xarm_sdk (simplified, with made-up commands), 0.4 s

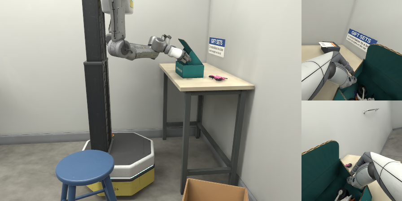R 499 14 902, 72 40 -57, 48 -88 -1, 0, tips 17 43 134, 18 59 135, 7 49 68, -11 47 60. L 475 203 905, 75 -35 -57, -42 -91 0, 0, tips 17 -42 134, 20 -61 136, 7 -49 68, -11 -46 60. Base. Camera 214 -1589 1129, 2 95 -30, 100 -2 0
right.set_servo_cartesian([499.5, 13.8, 902.0, -179.4, -55.5, 28.1])
right.set_gripper_position(0)
right.move_thumb(17.3, 42.9, 133.9)
right.move_index(17.6, 58.8, 135.1)
right.move_middle(7.0, 48.6, 68.0)
right.move_ring(-10.9, 47.1, 60.3)
left.set_servo_cartesian([475.5, 203.4, 904.7, -179.7, -55.4, -25.2])
left.set_gripper_position(0)
left.move_thumb(17.2, -42.5, 134.2)
left.move_index(19.6, -61.0, 136.0)
left.move_middle(6.8, -48.6, 67.6)
left.move_ring(-10.7, -46.2, 60.0)
base.move(0.0, 0.0, 0.0)

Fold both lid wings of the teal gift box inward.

right.set_servo_cartesian([496.0, 12.7, 886.4, -179.3, -54.9, 28.1])
right.set_gripper_position(5)
right.move_thumb(18.5, 58.0, 128.5)
right.move_index(20.8, 42.8, 128.3)
right.move_middle(6.9, 48.6, 67.9)
right.move_ring(-10.9, 47.2, 60.3)
left.set_servo_cartesian([471.7, 201.5, 888.0, -180.8, -54.9, -25.4])
left.set_gripper_position(3)
left.move_thumb(22.2, -58.5, 128.2)
left.move_index(20.9, -42.0, 128.5)
left.move_middle(6.8, -48.3, 68.2)
left.move_ring(-10.6, -45.4, 60.6)
